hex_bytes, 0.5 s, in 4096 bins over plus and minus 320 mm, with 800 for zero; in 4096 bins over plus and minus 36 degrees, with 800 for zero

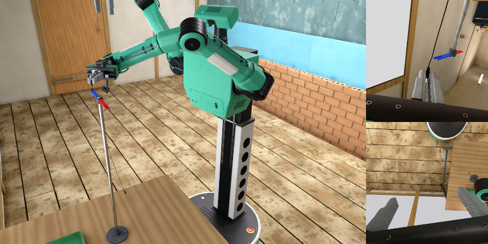R -359 146 1448, 0 100 0, 67 0 -74, 110. L -322 334 1017, -13 1 -99, 99 0 -13, 6. Base. Camera 1716, 0 44 90, 100 0 0

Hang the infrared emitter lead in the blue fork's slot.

8008027FF80080080000080280184A800800800FF6800800800
